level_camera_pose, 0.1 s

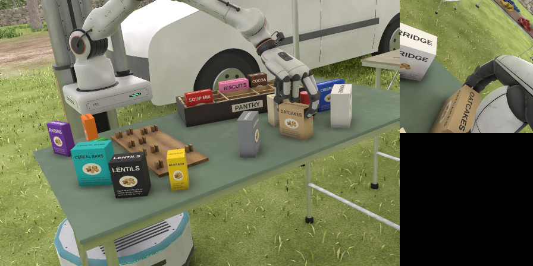R 250 401 1218, 0 100 0, 65 0 -76, 91, tips 22 11 177, 33 123 178, 9 123 178, -14 57 90, -30 56 81. Base. Camera 491, -4 34 94, 99 12 0
R563600554500600500565500424091t500500500i500500500m500500500r500500500l500500500 B500500500

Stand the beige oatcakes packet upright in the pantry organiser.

R562596555500600500564500423076t500520499i499490500m500489499r500500496l501501497
